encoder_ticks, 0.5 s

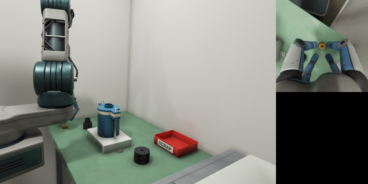R joints 12 -69 17 128 0 35 -3, 385 223 56, 0 -1 -100, 49 87 0, 40, tips 0 -29 157, 29 0 158, 0 29 158, -29 0 158. Torso joints 580. Base. Camera -60 -621 375, 75 63 -19, 65 -76 5
2179,1258,2242,3506,2050,2447,2015,40,0,-29,157,29,0,158,0,29,158,-29,0,158,580,0,0,2048

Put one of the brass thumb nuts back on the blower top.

2178,1262,2272,3508,2050,2413,2007,40,0,-29,157,29,0,158,0,30,157,-29,0,157,580,0,0,2048
